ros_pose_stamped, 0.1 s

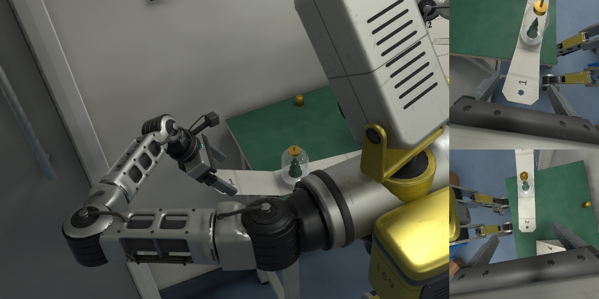R 342 -172 214, 0 43 -90, 100 0 0, 110. L 398 183 80, -9 -55 -83, -99 17 0, 98. Base. Camera -425 404 1024, 68 -19 -71, -38 -92 -12
right_pose: {position: {x: 0.3422, y: -0.1718, z: 0.2136}, orientation: {x: -0.690, y: -0.690, z: -0.152, w: 0.156}}
right_gripper: {position: 0.1100}
left_pose: {position: {x: 0.3981, y: 0.1826, z: 0.0802}, orientation: {x: 0.617, y: -0.730, z: 0.189, w: 0.223}}
left_gripper: {position: 0.0978}
base: {forward: 0.0000, left: 0.0000, turn_left: 0.000}

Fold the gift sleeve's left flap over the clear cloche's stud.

left_pose: {position: {x: 0.4007, y: 0.2005, z: 0.0810}, orientation: {x: 0.600, y: -0.710, z: 0.240, w: 0.281}}
base: {forward: -0.0001, left: 0.0000, turn_left: 0.000}
